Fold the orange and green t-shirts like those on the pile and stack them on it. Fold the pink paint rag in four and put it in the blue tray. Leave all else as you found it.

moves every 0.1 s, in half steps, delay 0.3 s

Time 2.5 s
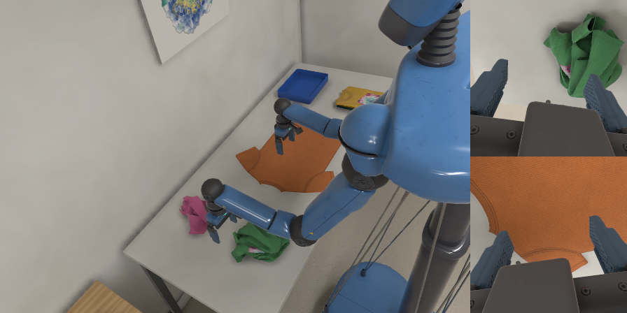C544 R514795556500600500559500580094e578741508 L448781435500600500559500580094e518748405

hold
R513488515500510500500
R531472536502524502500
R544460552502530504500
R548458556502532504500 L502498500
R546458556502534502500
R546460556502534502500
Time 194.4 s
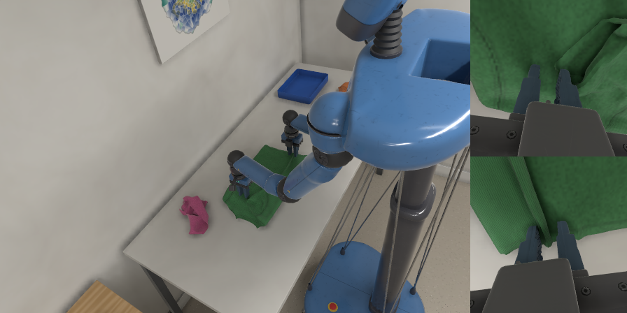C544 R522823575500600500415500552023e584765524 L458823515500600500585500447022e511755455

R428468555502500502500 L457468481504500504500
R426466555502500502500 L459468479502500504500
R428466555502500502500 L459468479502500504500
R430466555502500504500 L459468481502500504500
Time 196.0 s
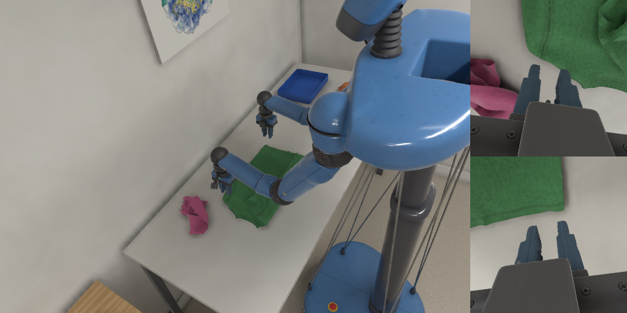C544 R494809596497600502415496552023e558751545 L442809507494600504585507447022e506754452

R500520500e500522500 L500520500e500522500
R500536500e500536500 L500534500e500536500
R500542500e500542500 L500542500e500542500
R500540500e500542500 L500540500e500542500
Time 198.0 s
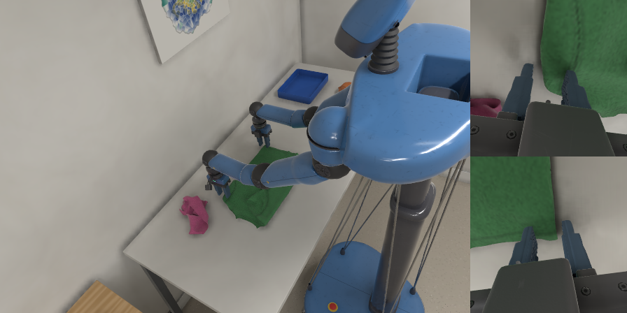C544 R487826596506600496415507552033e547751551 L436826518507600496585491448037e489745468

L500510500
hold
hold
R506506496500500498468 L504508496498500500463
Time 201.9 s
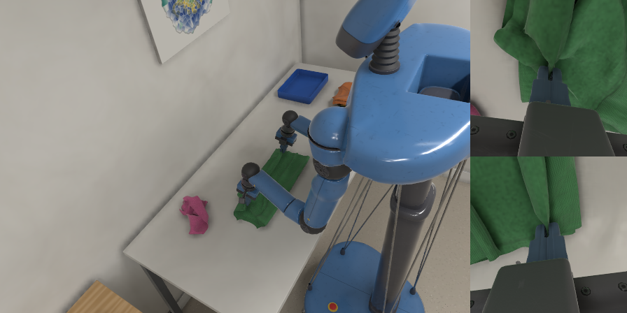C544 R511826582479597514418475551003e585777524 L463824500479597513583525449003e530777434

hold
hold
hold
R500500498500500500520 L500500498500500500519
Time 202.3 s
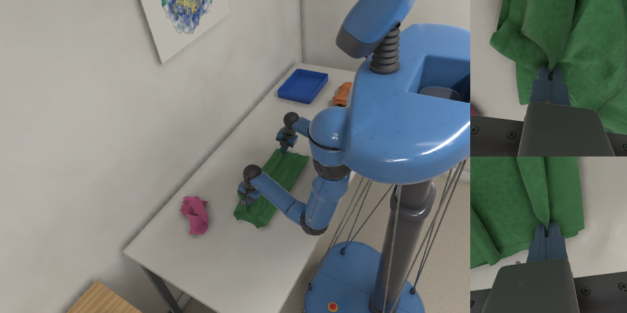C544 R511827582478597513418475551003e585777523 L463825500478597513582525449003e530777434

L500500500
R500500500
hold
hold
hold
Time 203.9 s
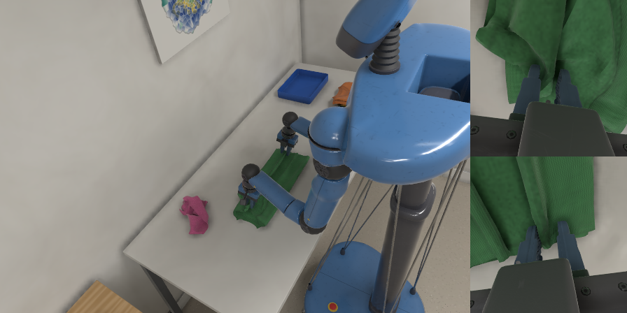C544 R515828579488599507416486552023e583777525 L467825498488599507584514448022e528777436

R517472491498500496500 L517472489
R506460498502500502500 L500460500502500502500
R502462502502500504500 L479460514
R497468508502500504500 L458468527
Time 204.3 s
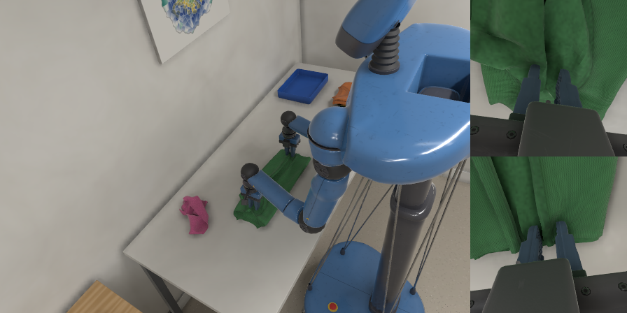C544 R520826576499600501415499553022e583776525 L472824495496600503585505448022e528777435

R493474514502500502500 L443474538
R493476515502500502500 L437478543
R493474515502500504500 L434478545498500498500
R495478512 L447480536
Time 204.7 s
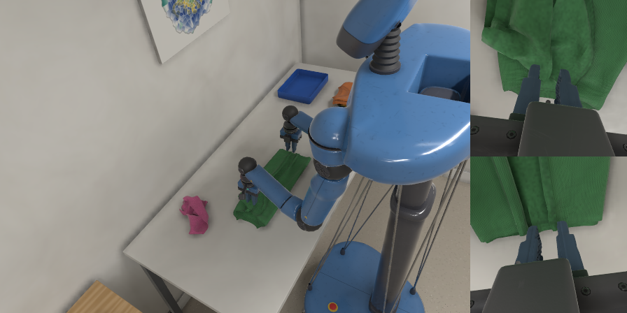C544 R521818577496600503415495553022e583776526 L466816499495600504585506448022e521774442

R498490506 L475488516
hold
hold
hold
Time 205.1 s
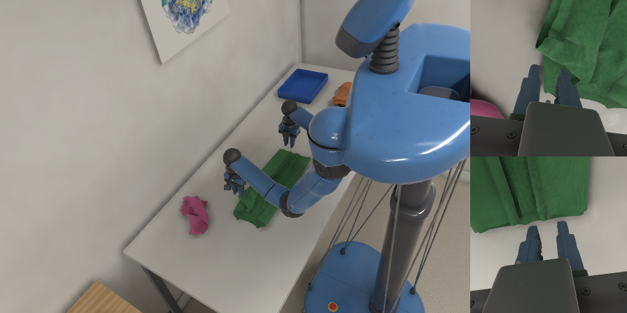C544 R519814580494600503415493552022e581776528 L454812507496600502585504448022e512769451

L500500500
L500502502500500500512
L501516512498500498500
L504532524496500496500
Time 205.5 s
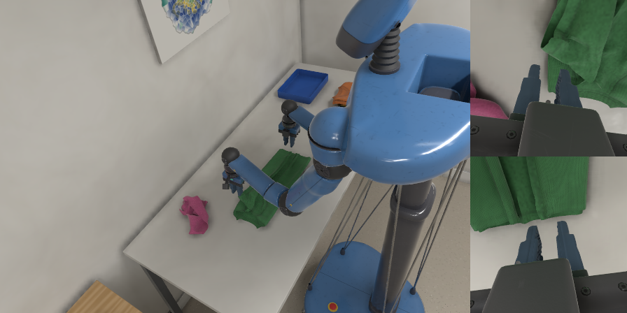C544 R519814580494600503415493552022e581776528 L454812507496600503585505448022e512769450

L506538529496500494500
L504538524
L503534514500500498500
L502526504
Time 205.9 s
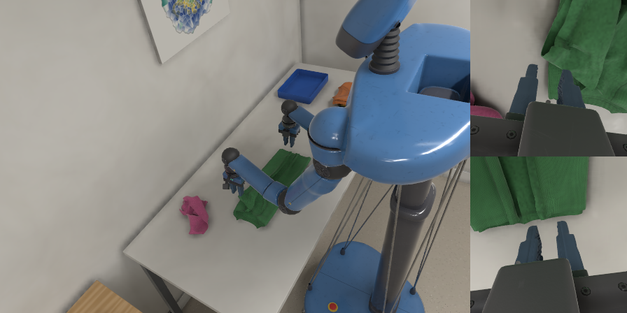C544 R519814580494600503415493552022e581776528 L454817511498600501585502448034e510767454

L502524500500500500500
L502524498
L500514500
hold
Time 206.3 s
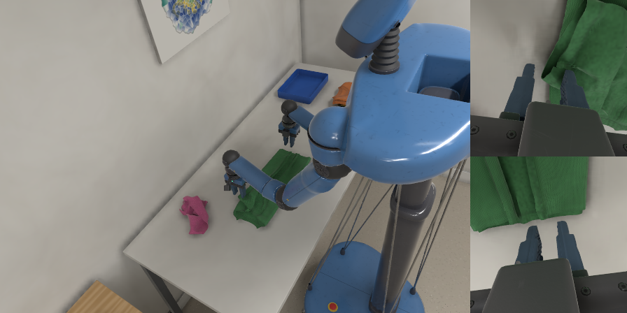C544 R519814580494600503415494552022e581776528 L455824513500600500585500448034e510766455

hold
hold
L504500496500500500466
L508500495
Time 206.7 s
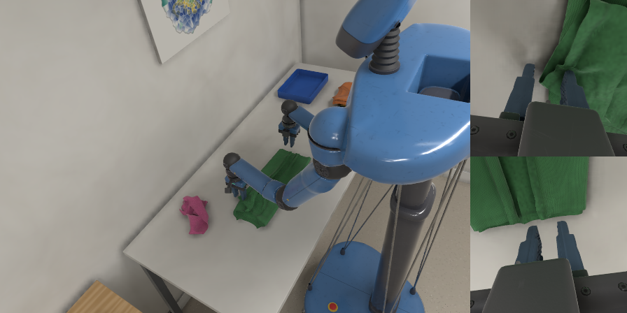C544 R519814580494600503415494552022e581776528 L455827513500600500585500448034e509766455

L511498493
L511496493
hold
hold
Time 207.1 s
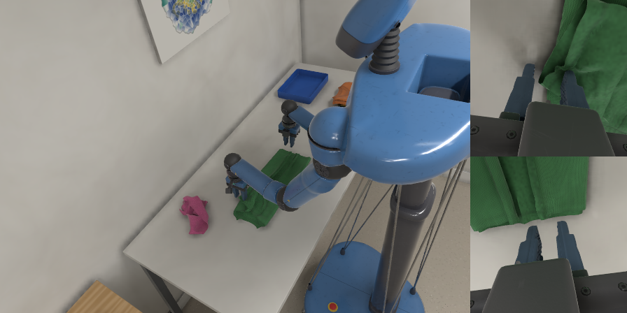C544 R519814580494600503415494552022e581776528 L456827512500600500585500448025e511767454

hold
hold
L502500500
hold
hold
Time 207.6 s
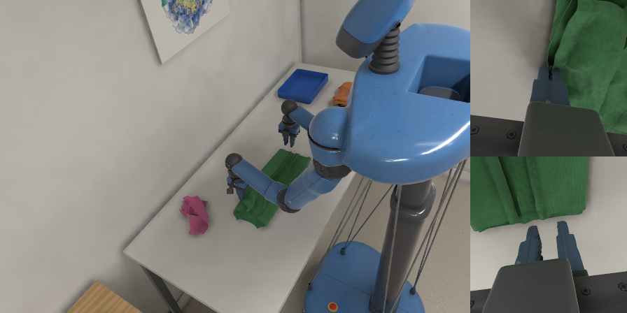C544 R519814580494600503415494552022e581776528 L457826512500600500585500448002e511767453

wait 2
L502480498504500504500
L506460496507500511500
L512452495507500513500
L519456491507500513500
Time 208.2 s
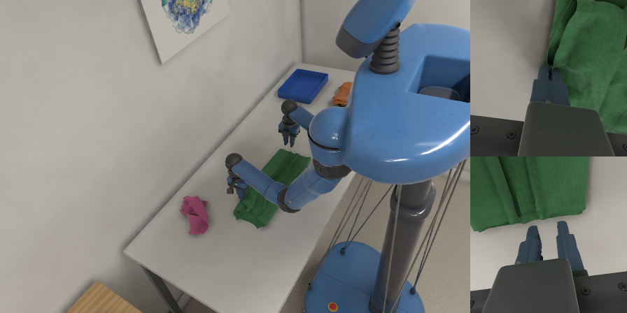C544 R519814580495600503415494552022e581776528 L457825512499600501585502448002e512768452

L523460488507500511500
L525466484505500510500
L529472482505500510500
L533476482505500508500
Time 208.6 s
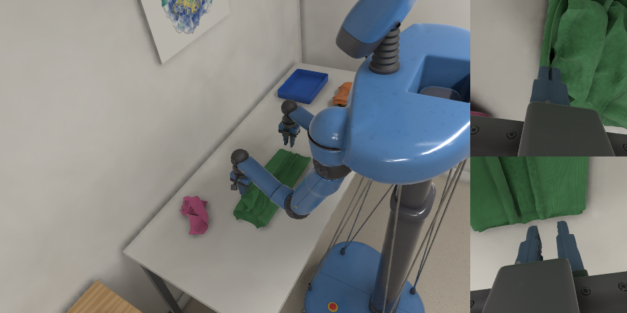C544 R519814580494600503415494552022e581776528 L461815510489599507585513448002e519772447

L538482481506500506500
L538490479504500506500
L538498477504500506500
L538504477502500504500
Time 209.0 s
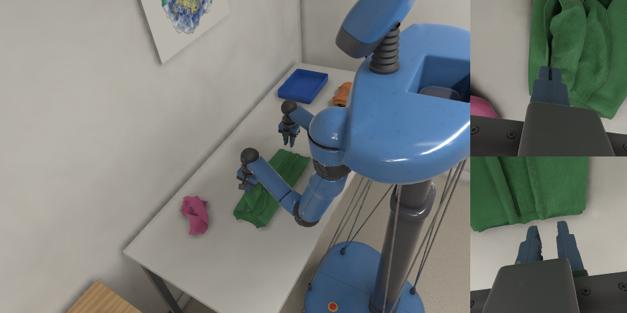C544 R519814580494600503415494552022e581776528 L468809506483598511584521449002e526776440

L538512479502500502500
L538518481502500502500
L533524482
L529530484
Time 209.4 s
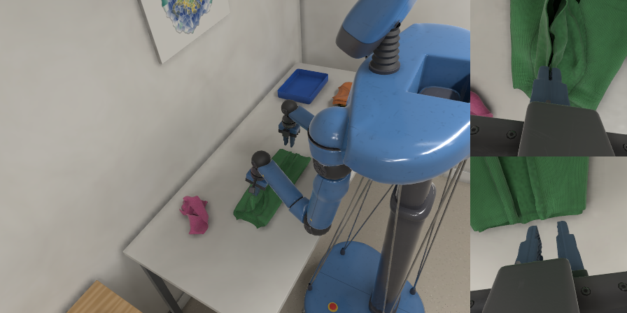C544 R519814580494600503415494552022e581776528 L477810501479597513583524449002e534778432

L525536486
L519538489
L513540493
L508540497498500498500
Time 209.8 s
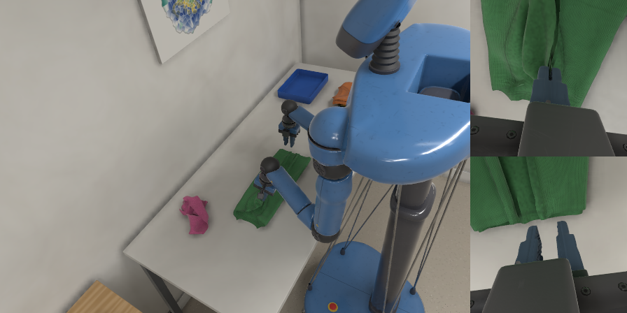C544 R519814580494600503415493552022e581776528 L484817497479597513583525450002e539779425

L504524498
hold
hold
hold
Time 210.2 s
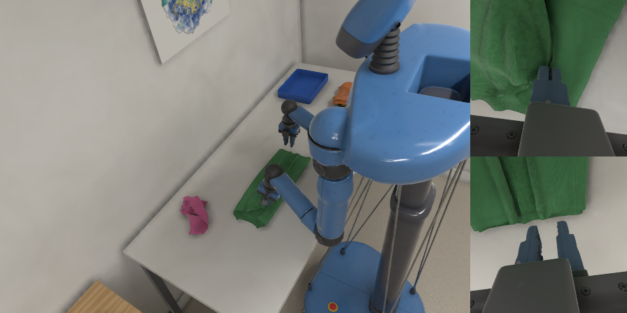C544 R519814580494600503415493552022e581776528 L486825496480597512583524449002e541779423

L500500500500500500520
hold
hold
hold
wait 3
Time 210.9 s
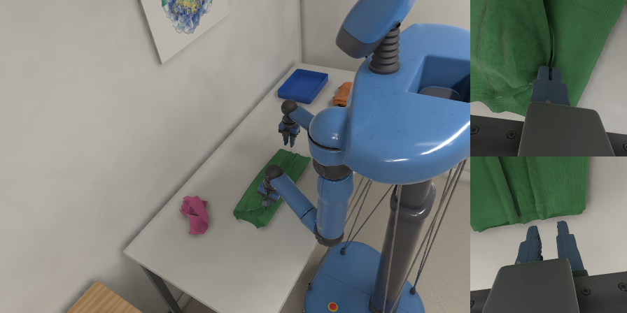C544 R519814580494600503415494552022e581776528 L486825496480597512583524449012e541779423

hold
L506500496498500496500
L519504489491500485500
L527504484487500481500
L527504482491500485500
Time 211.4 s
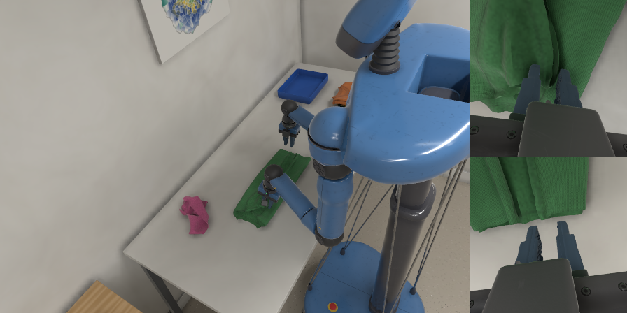C544 R519814580494600503415493552022e581776528 L486825496480597512583523449022e541779423

L527500482495500490500
L525492484495500492500
L517478487498500498500
L507460490502500504500
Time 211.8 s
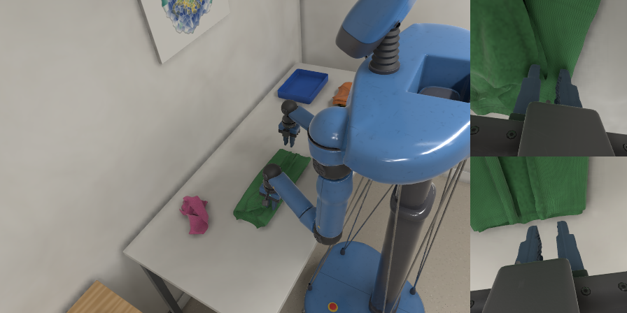C544 R519814580494600503415494552022e581776528 L491826493491599505585510448022e540779423

L483454491504500506500
L447460490504500506500
L423466488504500504500
L417468488504500504500
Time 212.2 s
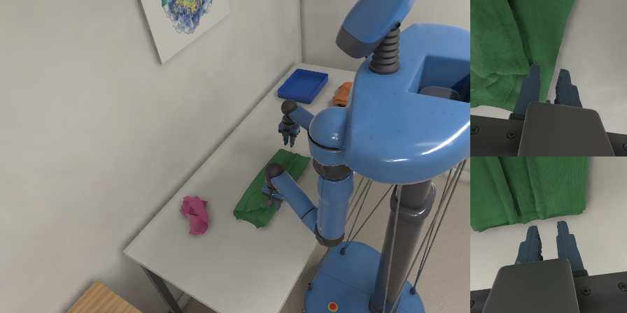C544 R519814580494600503415493552022e581776528 L494819490492600505585510448022e541779422

L419468488504500506500
L419466488502500506500
L438474491502500504500
L472488496
